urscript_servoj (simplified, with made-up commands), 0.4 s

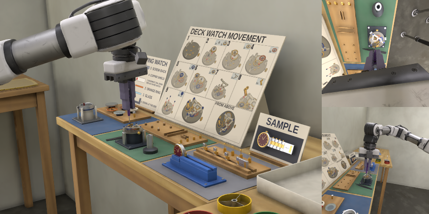R joints 29 105 -89 111 -76 85 141, 651 210 943, 1 0 -100, -87 -50 -1, 8. Torso joints 611. Base. Camera 369 -1132 1281, 26 93 -25, 96 -28 -5
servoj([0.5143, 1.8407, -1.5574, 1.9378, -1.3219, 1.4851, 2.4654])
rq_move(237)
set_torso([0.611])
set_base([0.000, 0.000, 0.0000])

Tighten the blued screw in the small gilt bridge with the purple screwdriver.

servoj([0.5077, 1.7916, -1.5279, 1.9369, -1.3583, 1.5356, 1.7656])
rq_move(254)
